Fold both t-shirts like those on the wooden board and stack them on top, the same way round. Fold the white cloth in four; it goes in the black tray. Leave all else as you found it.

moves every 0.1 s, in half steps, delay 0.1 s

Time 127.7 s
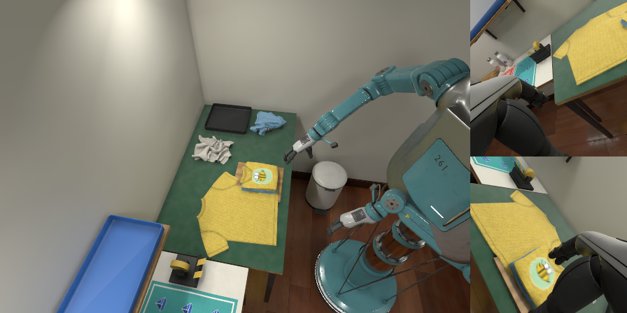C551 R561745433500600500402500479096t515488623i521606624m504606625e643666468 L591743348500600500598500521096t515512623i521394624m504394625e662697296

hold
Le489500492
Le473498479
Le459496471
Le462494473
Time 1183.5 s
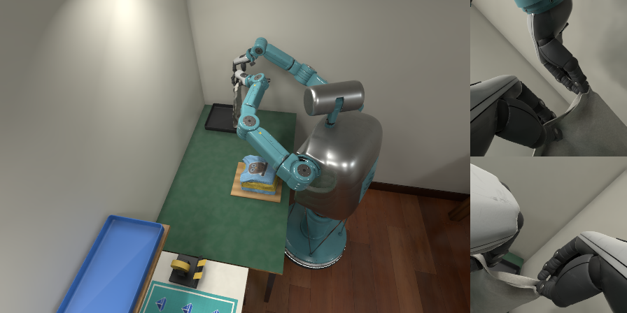C551 R493722572492600500412493546000t516543622i521556624m504555623e581708546 L489722551463585539559553439000t514462625i520450625m503451625e502703447

R489508503 L489508503
R490506501501500501500 L492506503
hold
hold
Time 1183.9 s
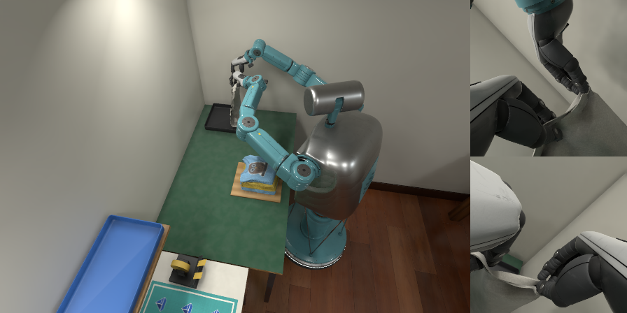C551 R490724572491600501412491546000t516543622i521556624m504555623e580709544 L487724552463584539558554439000t514462625i520450625m503451625e502704446

hold
hold
hold
L500500497
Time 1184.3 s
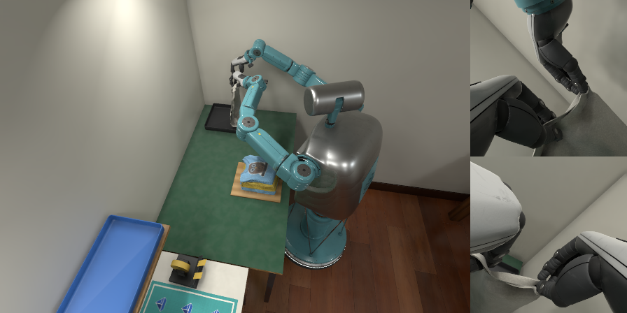C551 R490724572491600502412491546000t516543622i521556624m504555623e580709544 L487724552463584539558554439000t514462625i520450625m503451625e502704446

L500498497
hold
hold
hold
hold
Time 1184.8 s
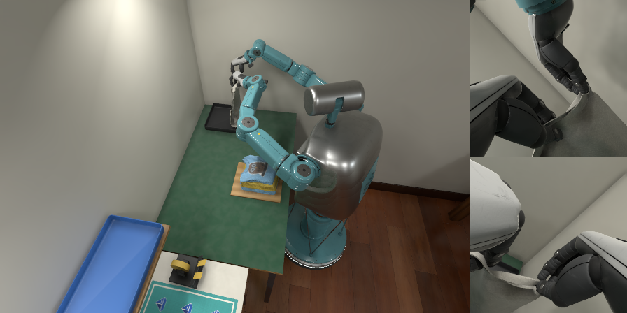C551 R490724572491600501412491546000t516543622i521556624m504555623e580709544 L487724552463584540558554439000t514462625i520450625m503451625e501704446

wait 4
L499500499
R494502503500500503500 L493500501501500501500
R487502504501500504500 L486500503
R479502504503500506500 L477500503503502503500
R475500506504500507500 L472500503
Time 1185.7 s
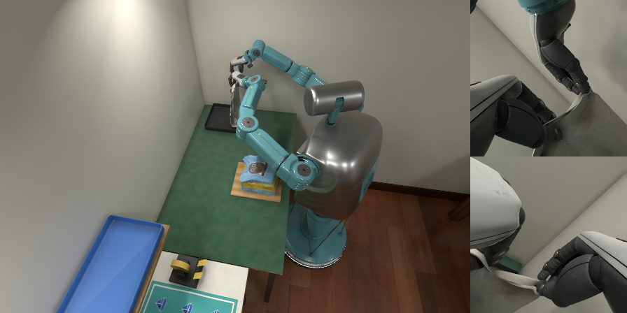C551 R489724573489599502412489546000t516543622i521556624m504555623e579709544 L485724552463584540557555439000t514462625i520450625m503451625e501704446

R473500504504498507500 L469500503503502503500
R473500504506498508500 L470500504506502503500
R473500504504500510500 L470502504504502504500
R475502506504500510500 L470502504503504503500
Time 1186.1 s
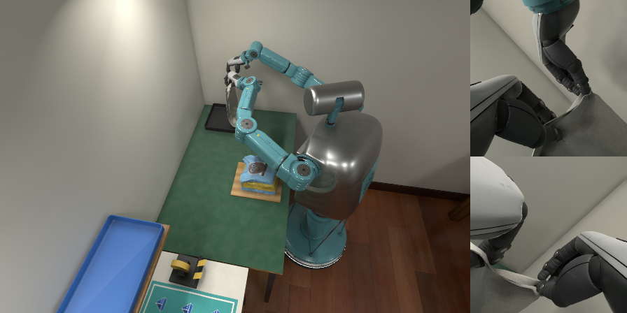C551 R483724574483598505412483545000t516543622i521556624m504555623e576708541 L479724553461582543555558440000t514462625i520450625m503451625e500706445

R475502506504500510500 L470502504506506503500
R475504506504500510500 L472502503507506501500e489504489
R473504504506500511500 L472504503507506501500
R476506504507500510500 L473504504507508501500
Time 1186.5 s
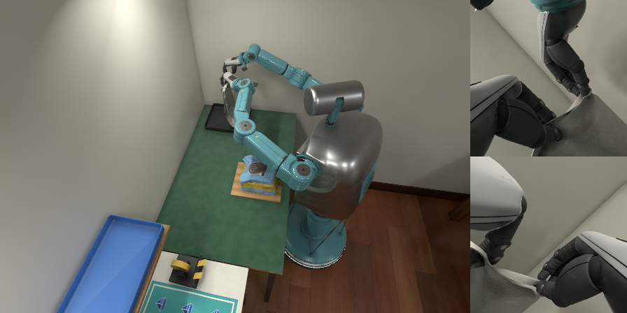C551 R477724575476597507414475544000t516543622i521556624m504555623e574709539 L473724554462579547552561440000t514462625i520450625m503451625e498707444

R479508504507500510500 L475506503507508501500
R480506503504500510500 L477506500507506501500
R486504503503502508500 L483504500506504500500
R489504503503502506500 L487504501503504500500
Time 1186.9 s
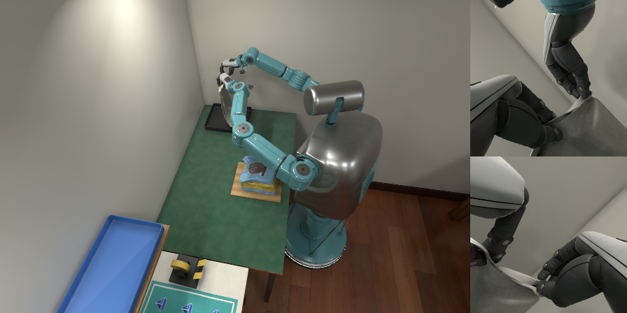C551 R472725575469595511416468543000t516543622i521556624m504555623e572711538 L468726555463577552549564441000t514462625i520450625m503451625e496710442

hold
hold
hold
hold
hold
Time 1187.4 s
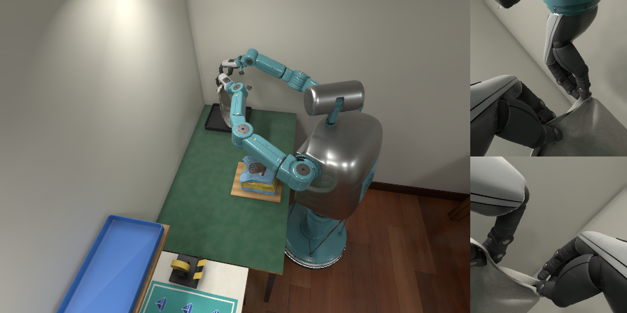C551 R471726576468594512417466543000t516543622i521556624m504555623e572712538 L467726555464576553548564440000t514462625i520450625m503451625e496710442

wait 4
R496506501501500501500 L494504500501502501500
R492512503503500506500 L490510501501504501500
R484520504504500507500 L484518502503506500500
R482524504506502508500 L480522503504506501500
R480526503506502511500 L479526502504506501500
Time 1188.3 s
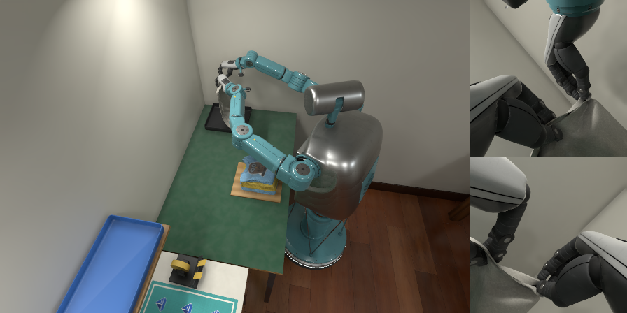C551 R469728576465593514418463543000t516543622i521556624m504555623e572714538 L465728556465576555546565440000t514462625i520450625m503451625e495712442

R483526503507502513500 L479526502504506501500
R484528504506502511500 L479526502504508501500
R484528504506502511500 L482528502504508501500
R486528503506500511500 L482528502504506501500
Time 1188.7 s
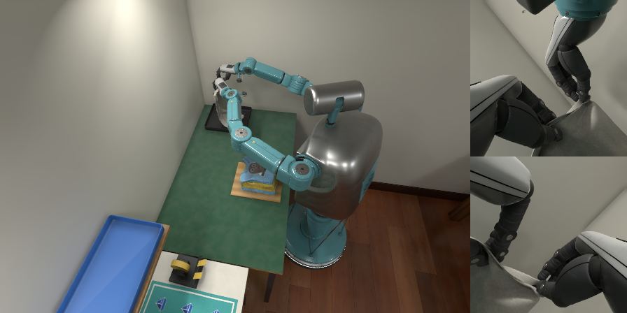C551 R465733577458589518422454542000t516543622i521556624m504555623e572719538 L461733557467574559543567440000t514462625i520450625m503451625e495717441

R487530504507500510500 L483528500504504501500
R487530504507502510500 L484528502504504501500
R487532501506502511500e501520501 L483530500504504501500
R489532503506502511500e504522501 L486530500504504501500
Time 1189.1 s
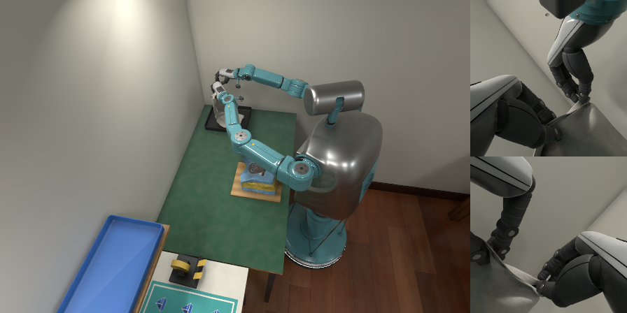C551 R462739577452585522426447540000t516543622i521556624m504555623e572725538 L458739557468572562540570440000t514462625i520450625m503451625e495721441

R490532504506502511500 L487530501503506503500
R490532501507502510500 L487532501503506503500
R492532503506500508500 L489530500504504501500
R493532501504500507500 L490530499503504500500
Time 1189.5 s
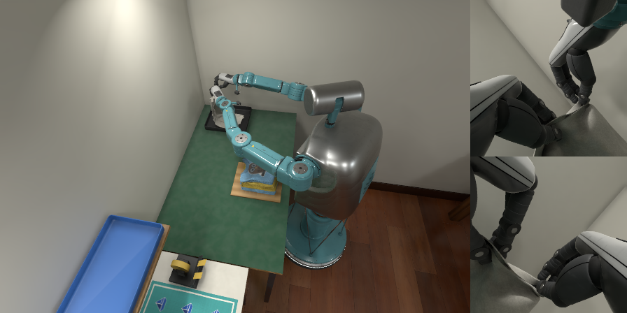C551 R459745578446580527430439539000t516543622i521556624m504555623e572730537 L455745558469570565537571440000t514462625i520450625m503451625e496727442

R494532503504500507500 L492530500
R494532503504502507500 L492532500501502499500
R494534503503502506500 L492532500501502499500
R494530503501500504500 L493530499
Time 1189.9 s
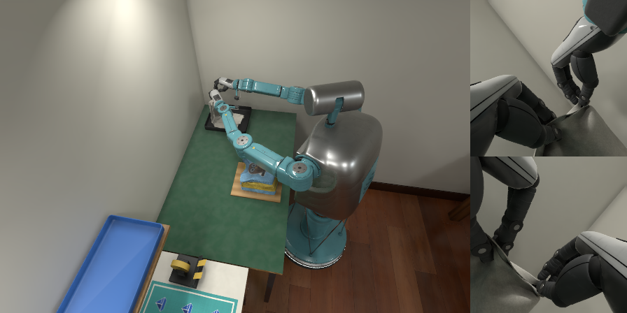C551 R458752578442576529434435537000t516543622i521556624m504555623e572734535 L453752558471569566536572441000t514462625i520450625m503451625e499731444

R497528503501500504500 L494526500500502500500
R497522503 L497522500
R500516503503500503500 L499516499500502500500
R500508503
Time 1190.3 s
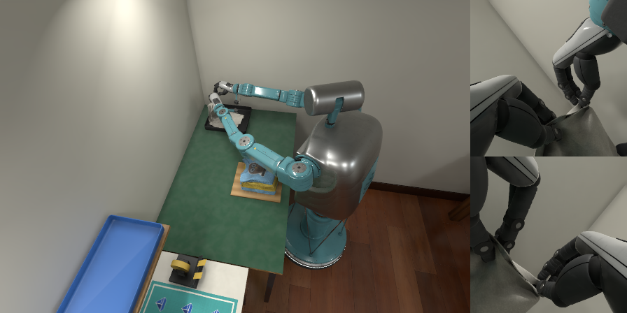C551 R457757578439574530435433536000t516543622i521556624m504555623e570737533 L452757558472569567535572440000t514462625i520450625m503451625e502734446

L499502499
R500500503500502500500
L499500499
hold
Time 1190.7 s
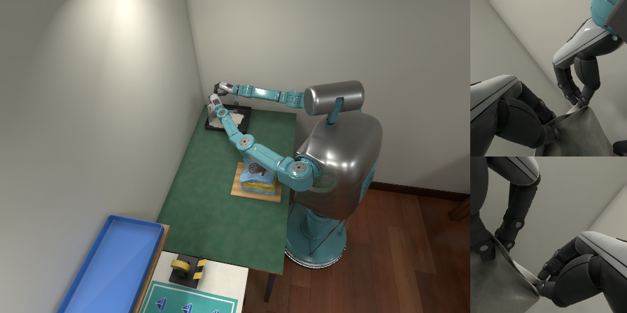C551 R457758578439573530436432535000t516543622i521556624m504555623e570738532 L452758558472569567535572440000t514462625i520450625m503451625e502735446

hold
R506502503497500497500 L504502499499500499500
R511504503496500493500 L510506499497498497500
R517506503494500489500 L517508500496498496500
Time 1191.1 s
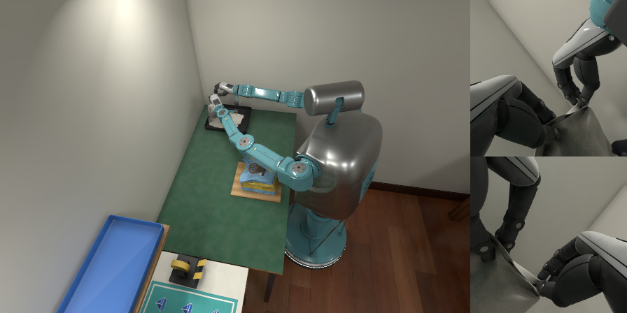C551 R457759578440574529435433536000t516543622i521556624m504555623e571738533 L453759558473569567536572440000t514462625i520450625m503451625e502735446

R521510501493500487500 L521512498493496496500
R524512498491500486500 L523514497493496496500e484490487
R524514498490500484500 L524518496491496494500e487490490
R524514498490500484500 L524518496491496494500e491494492
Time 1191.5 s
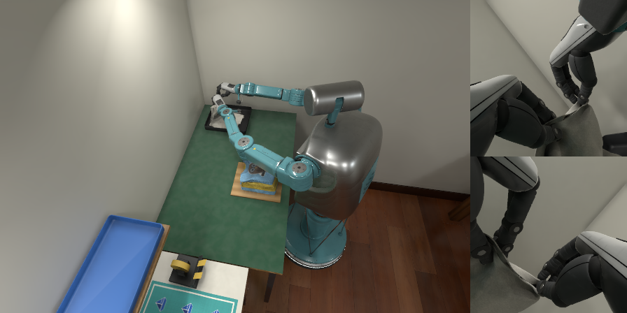C551 R462761578447581526429441539000t516543622i521556624m504555623e574738537 L458761558473573563539568438000t514462625i520450625m503451625e500734444

R524514498491500483500 L525516494491496494500e493498493
R524516498491498483500 L527516496493496496500e494500494
R524516498491498486500 L525518497493496496500
R524518498491498486500 L524518496493496496500
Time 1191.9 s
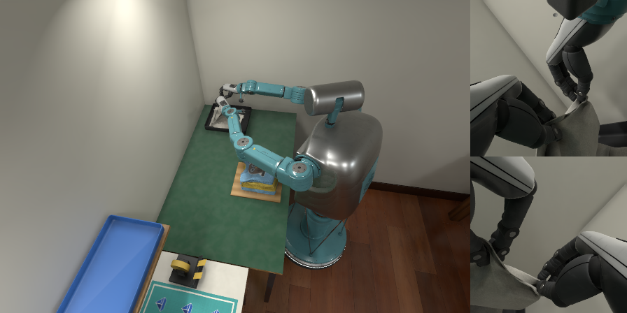C551 R467765577456587520423452542000t516543622i521556624m504555623e577737540 L463765557474577558544563436000t514462625i520450625m503451625e498734443

R523518497491498483500 L527518496493498496500
R524516498491500483500 L525518494494496494500
R525516497491500486500 L524518496494496494500
R525518497491500486500 L525518497493496496500
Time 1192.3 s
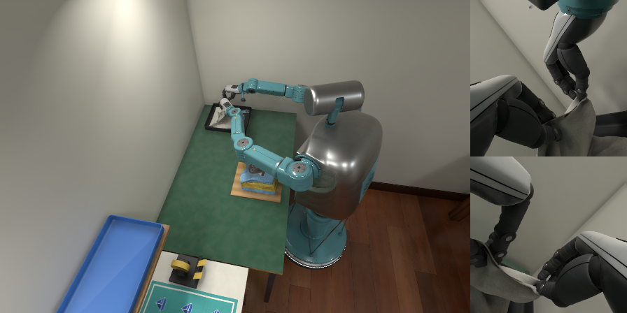C551 R472769576465593515418462544000t516543622i521556624m504555623e579736542 L468769556475581554548558435000t514462625i520450625m503451625e498735442

R524520498491498483500 L525518497493496496500
R523520497491498483500 L525520494493496496500
R523518497491498486500 L524520496493494493500
R523520497491496486500 L524520496491494492500
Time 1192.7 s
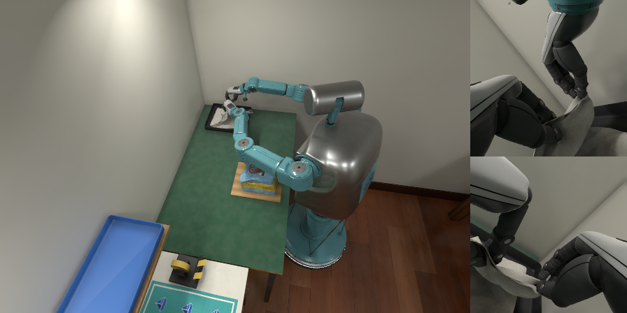C551 R477773575475596509414474545000t516543622i521556624m504555623e581736543 L473773555476584549552554433000t514462625i520450625m503451625e499736443

R523520497491496486500 L524520496490494493500
R520520497490496487500 L521520496491494494500
R517518497491498489500 L518518496491496494500
R513514499494498492500 L514514497494496494500
